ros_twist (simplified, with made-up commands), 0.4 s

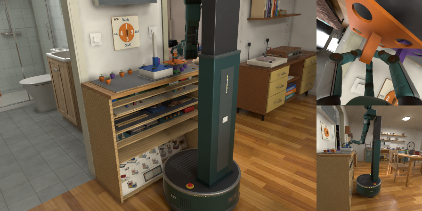R 559 -297 923, 88 -1 -47, 1 100 0, 27, tips 0 -30 153, 16 9 155, -15 9 155. Base. Camera -976 1150 1307, 72 -59 -37, -65 -76 -4

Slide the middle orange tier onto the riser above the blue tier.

twist: {linear: {x: -0.025, y: 0.111, z: 0.191}, angular: {x: 0.14, y: -0.09, z: 0.39}}
gripper: {position: 0.012}
thumb: {thumb_x: 0.000, thumb_y: 0.000, thumb_z: 0.000}
index: {index_x: 0.000, index_y: 0.000, index_z: 0.000}
middle: {middle_x: 0.000, middle_y: 0.000, middle_z: 0.000}
cmd_vel: {linear: {x: 0.000, y: 0.000}, angular: {z: 0.000}}
